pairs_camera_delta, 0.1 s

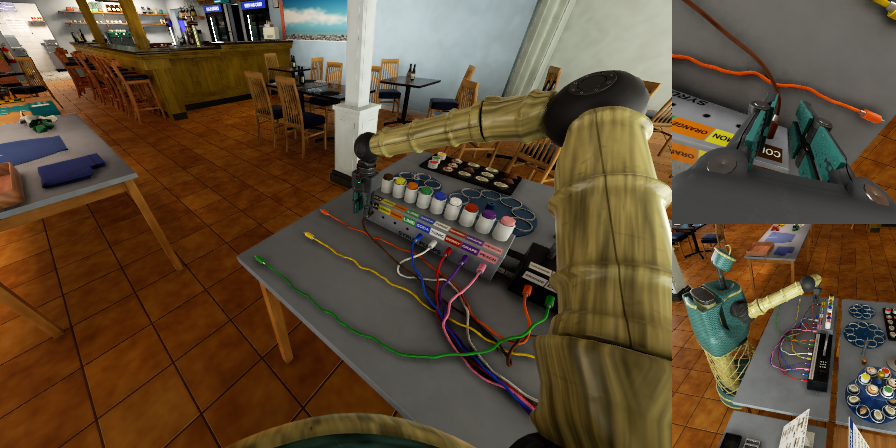R 99 -57 899, 0 78 62, -79 -38 48, 27. Base. Camera 1425, 0 -78 -62

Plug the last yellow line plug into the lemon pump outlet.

position x=-20 y=+3 z=-8 rotation rx=+0.0 ry=-7.5 rz=-5.9 | base forward=+0 left=+0 turn_left=+0.0
